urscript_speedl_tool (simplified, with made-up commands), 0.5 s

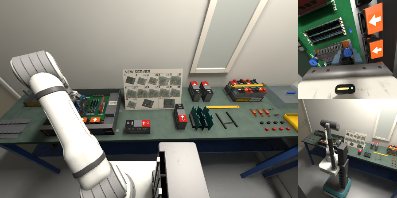R -499 658 546, 0 100 0, -19 0 -98, 34. Base. Head -90 46. Camera 737, 0 72 70, 100 0 0

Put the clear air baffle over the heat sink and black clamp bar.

speedl(in_tool([0.016, -0.001, -0.073, 0.00, 0.01, 0.00]), a=5)
rq_move(176)
set_base([0.000, 0.000, 0.000])
set_head([0.00, 0.00])
